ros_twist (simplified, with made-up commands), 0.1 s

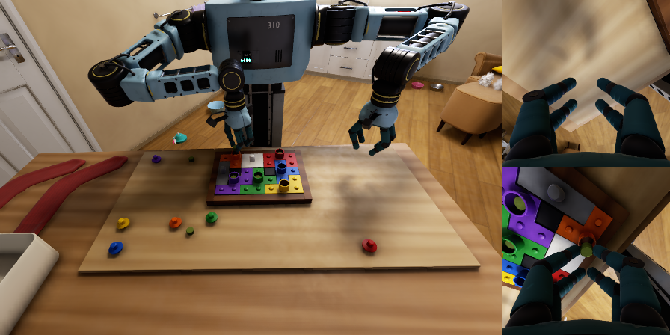R 286 -75 85, -2 3 -100, -85 -53 0, 15, tips 19 -15 131, 19 16 131, -19 9 129, -19 -9 129. L 356 295 118, -3 3 -100, -68 -73 0, 28, tips 19 22 131, 19 -22 131, -19 -22 131, -19 22 131. Base. Camera 881 -23 522, -74 -3 -67, 0 100 -4

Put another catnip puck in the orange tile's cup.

right_twist: {linear: {x: -0.002, y: -0.005, z: -0.002}, angular: {x: 0.00, y: 0.00, z: 0.00}}
right_gripper: {position: 0.000}
right_thumb: {thumb_x: 0.000, thumb_y: 0.000, thumb_z: 0.000}
right_index: {index_x: 0.000, index_y: 0.000, index_z: 0.000}
right_middle: {middle_x: 0.000, middle_y: 0.000, middle_z: 0.000}
right_ring: {ring_x: 0.000, ring_y: 0.000, ring_z: 0.000}
left_twist: {linear: {x: -0.002, y: -0.010, z: 0.002}, angular: {x: 0.00, y: 0.00, z: 0.00}}
left_gripper: {position: 0.028}
left_thumb: {thumb_x: 0.000, thumb_y: 0.000, thumb_z: 0.000}
left_index: {index_x: 0.000, index_y: 0.000, index_z: 0.000}
left_middle: {middle_x: 0.000, middle_y: 0.000, middle_z: 0.000}
left_ring: {ring_x: 0.000, ring_y: 0.000, ring_z: 0.000}
cmd_vel: {linear: {x: 0.000, y: 0.000}, angular: {z: 0.00}}
